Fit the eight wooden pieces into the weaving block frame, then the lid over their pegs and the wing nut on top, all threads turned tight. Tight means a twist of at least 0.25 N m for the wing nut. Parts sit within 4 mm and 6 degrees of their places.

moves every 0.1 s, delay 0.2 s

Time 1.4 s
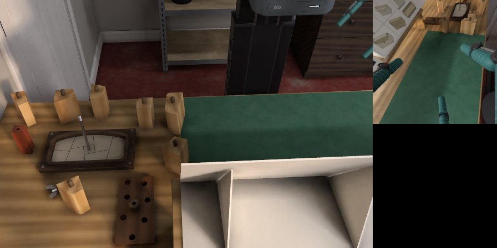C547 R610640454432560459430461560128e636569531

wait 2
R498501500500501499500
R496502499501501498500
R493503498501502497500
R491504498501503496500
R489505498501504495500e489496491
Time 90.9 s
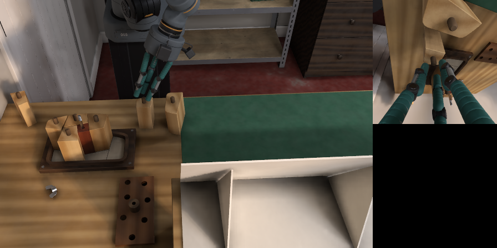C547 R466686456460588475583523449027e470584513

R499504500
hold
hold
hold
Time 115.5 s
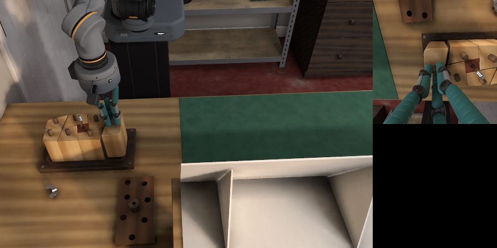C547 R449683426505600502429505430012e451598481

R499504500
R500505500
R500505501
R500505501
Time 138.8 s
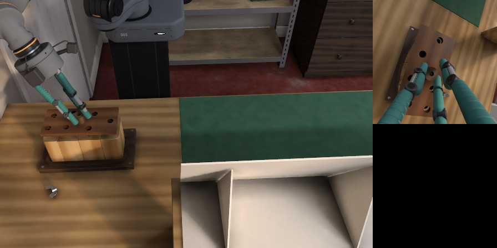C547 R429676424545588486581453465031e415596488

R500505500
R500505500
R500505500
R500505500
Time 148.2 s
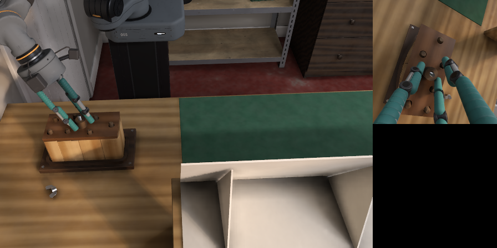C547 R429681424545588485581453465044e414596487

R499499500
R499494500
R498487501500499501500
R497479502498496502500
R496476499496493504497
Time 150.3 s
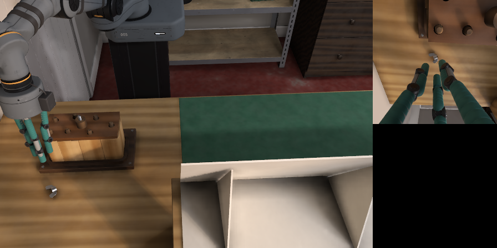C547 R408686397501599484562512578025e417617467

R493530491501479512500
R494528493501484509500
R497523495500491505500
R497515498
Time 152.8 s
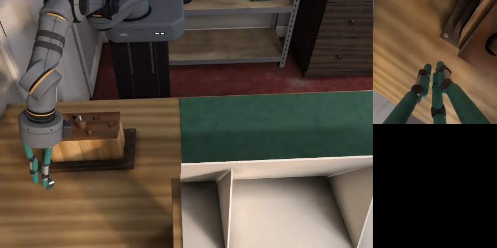C547 R404703393477594474522531593015e423617468

R509454512486501524500
R510457514485501525500
R511462517484501526500
R513469521484501526500
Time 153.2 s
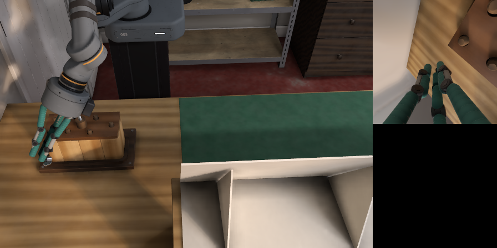C547 R407683398449573455507556583015e433603483

R517476524484502526500
R521485528484502526500
R524492533484502526500
R526497536484502526500
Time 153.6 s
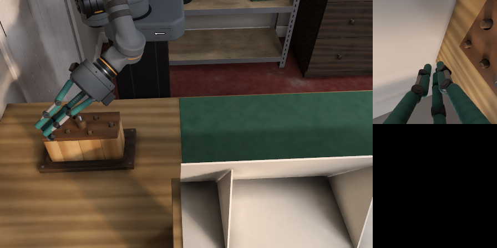C547 R412669408429538441484573567015e444602489

R527500537484502525500
R523503532487502520500
R517505525490502515500
R508508515494502509500
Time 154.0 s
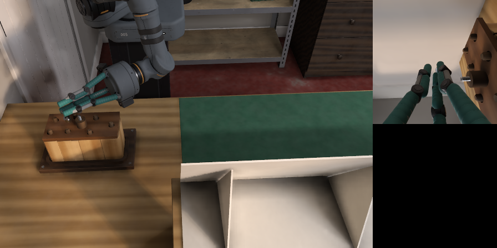C547 R422667422422496437457576548015e464616486

R502511507
R499508502499501501500
Re498505501
R500501500
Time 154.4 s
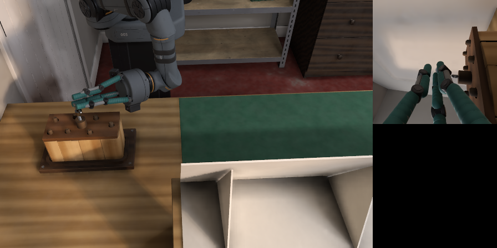C547 R427670429423479440447574542015e474629483

hold
hold
R499502500
R498504501
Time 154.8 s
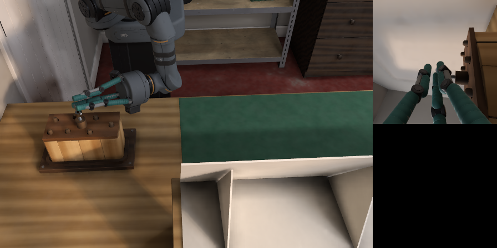C547 R427671430423479440447574541015e473630483

R498505501
R500505500
R500505500
R500505500
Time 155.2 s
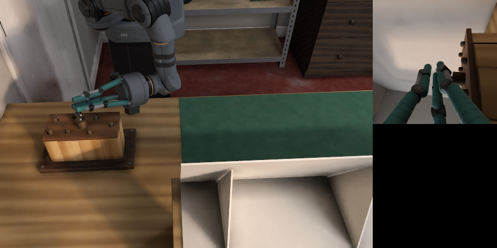C547 R426673430423479440447574541015e474632483

R500504500
hold
R500500500
hold
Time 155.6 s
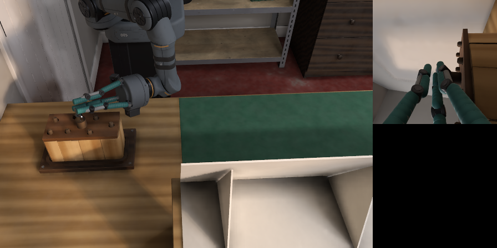C547 R426675430423478440447574541015e474633482

hold
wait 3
R501500499500500500510
R501500499500500500507
hold
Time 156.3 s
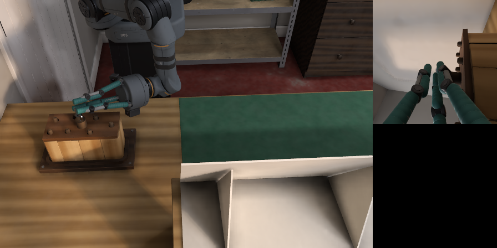C547 R426675430423479440447574541015e474633483

hold
R501499501
R504496504501500500500
R507493507502500498500
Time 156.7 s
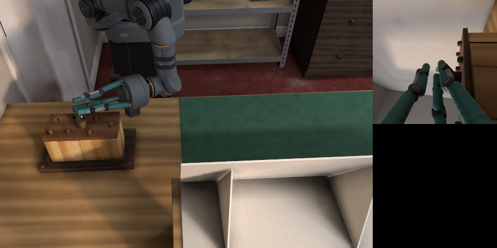C547 R426675430423479440447574541022e474633482

R508492506505500493500
R507493504508500488496
R505495502511500484500
R503497500513500482494
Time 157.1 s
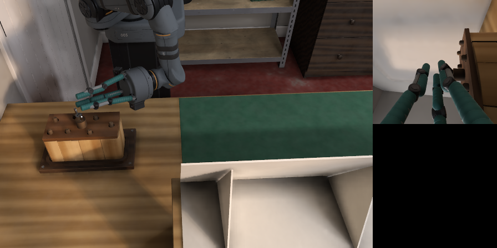C547 R429672432422487439452575545022e475627486

R502498498515501480500
R502498496515500479500
R501498496515500478500
R500499496516500478495
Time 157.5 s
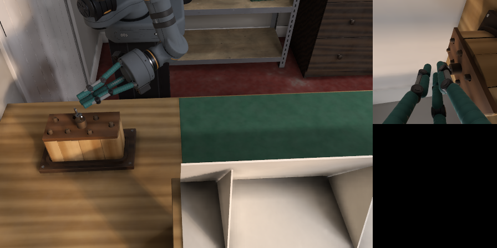C547 R431671432423521440472574561016e465608496

R501499495517500478500
R501499495516500477497
R501499495516500476500
R500499495516500477500
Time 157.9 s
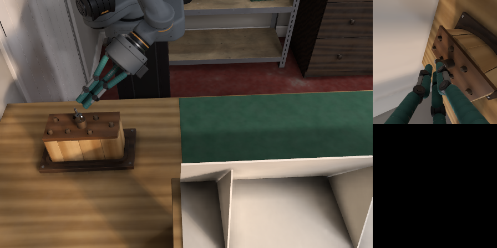C547 R431670430435558450495561579010e449594502

R501499495516499477500
R501499496517499477500
R501499496517500477500
R502500496517500477491
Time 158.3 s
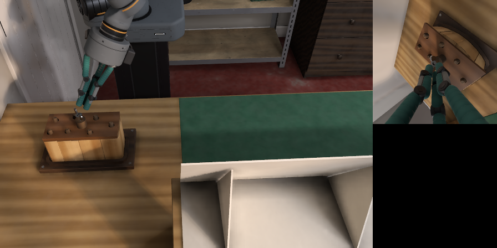C547 R432670428460586469512539592009e438590503

R502500496516500477500
R502501498514499479500
R501504499509499486500
R501507500505500493500
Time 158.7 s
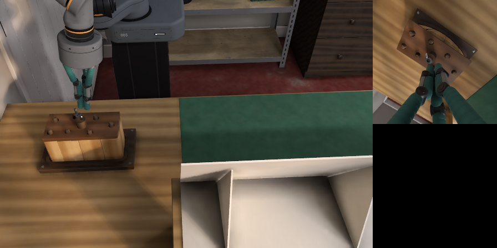C547 R433669426492599492520509598002e431594492

hold
hold
hold
hold
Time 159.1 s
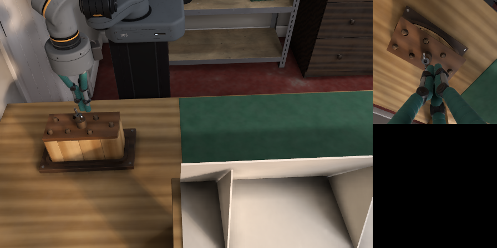C547 R433670426501600499520500598002e427598485

hold
R500505500
R500510500
R500511500
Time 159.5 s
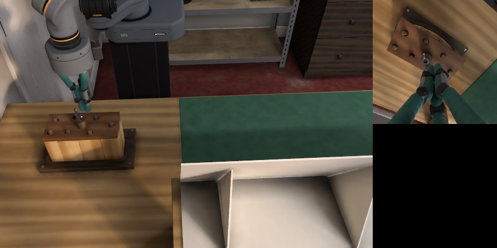C547 R433671426501600499520500598002e428598485

R500508498
R496505489
R491502480
R482501481
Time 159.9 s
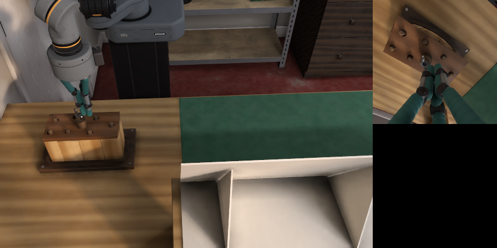C547 R433675426501600500520500598002e427599485

R474501489
R472500503
R476499517
R488500526e488487524
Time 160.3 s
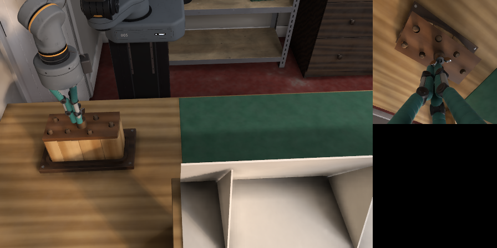C547 R426675419502600500520500598002e425604478

R502500527
R517499521
R526499510
R529500496
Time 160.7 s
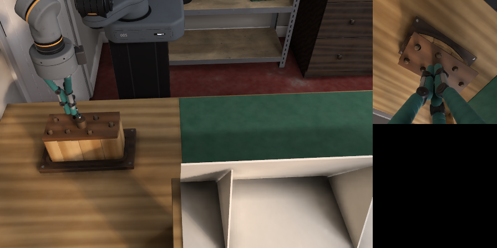C547 R422675429501600499520501598002e421599487

R524500484
R512501475
R497501473
R483500478
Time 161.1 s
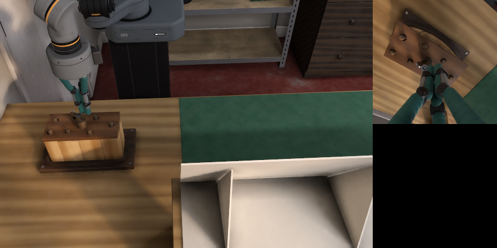C547 R433675427501600500520499598002e426598486

R474501489
R471501501
R477500515
R487500526
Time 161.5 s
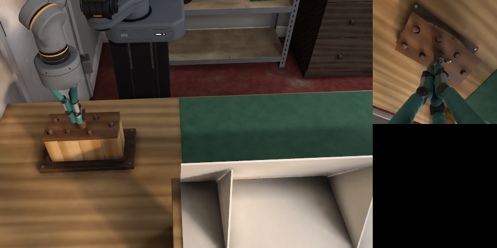C547 R427675420502600500519499598002e425604478

R498499529
R515499522
R526500511
R529501497
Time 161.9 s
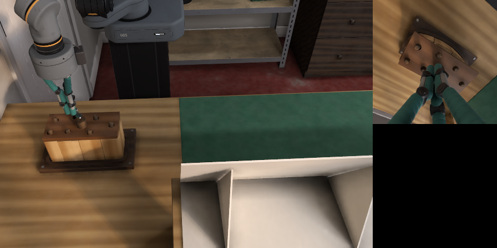C547 R422675429501600498520502598002e421598487

R525500485
R513500476
R499501473
R484501476
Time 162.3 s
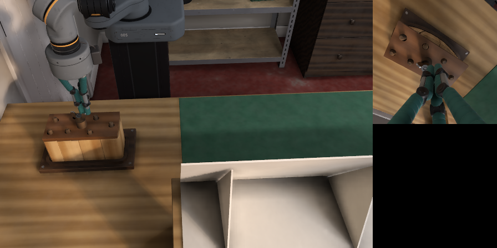C547 R432675427501600500520499598002e426598487

R473501487
R471500502
R475500514
R486500524
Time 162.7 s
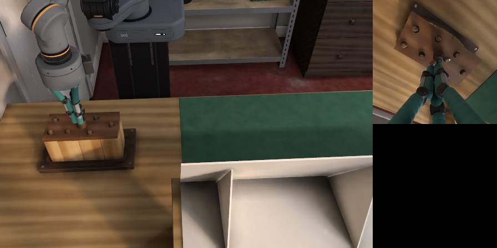C547 R427676420502600500519500598002e426604479

R500499528
R515500523e501489519
R524500513
R528501499
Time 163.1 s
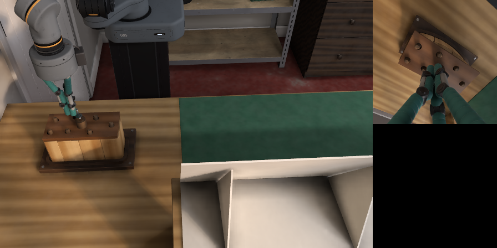C547 R422676428500600498520502598002e421598487

R526501486
R517501477
R501500473
R485501476
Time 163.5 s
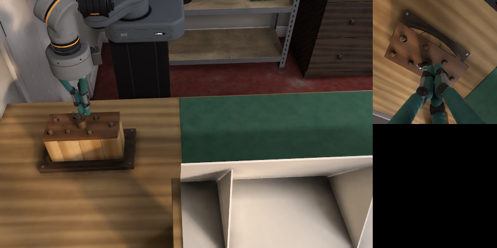C547 R432676427501600500520500598002e426598487

R474501485
R471500500
R475499513
R484500524
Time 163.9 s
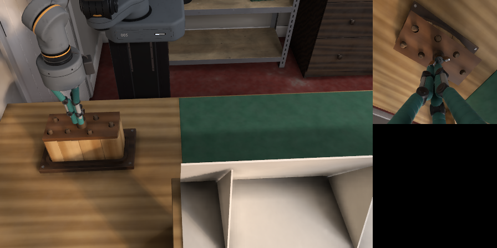C547 R427676420502600500520500598002e426604479

R498500529
R514500523
R524500512
R528500500
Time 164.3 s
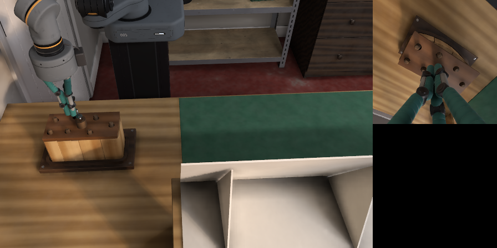C547 R422676428501600499520501598002e421599487

R527499489
R516497489
R506494494500500499510
R495491497
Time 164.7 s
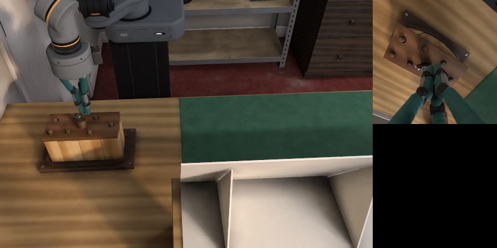C547 R432676428500600500520500598002e426597487

R489490496499500499527
R486494493
R486499493
R491500496
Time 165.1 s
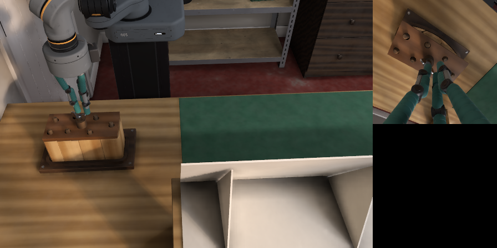C547 R430672426501600500520500598019e426598485

R496500499
hold
hold
R501503500500504501508
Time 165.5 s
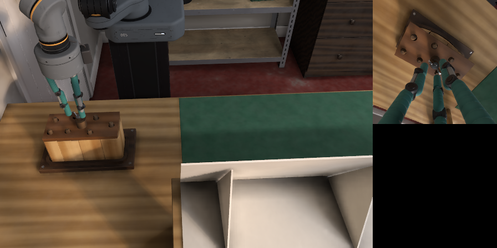C547 R427672425502600500520500598029e424599484

R501506500500508500500
R501510500500506500500
R500513500500503500463
R500510500
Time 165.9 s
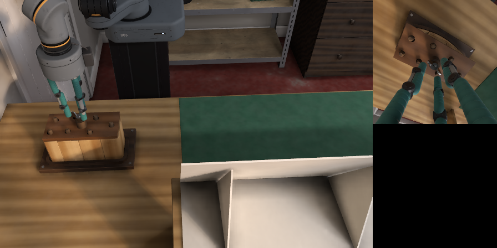C547 R427674425501600500527500596037e425599484

R500504500
hold
hold
R501500501
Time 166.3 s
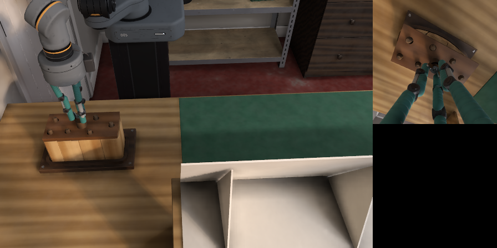C547 R427677425501600499528500596021e424600484

hold
hold
hold
R501500501500516500500
R501500501500532500500
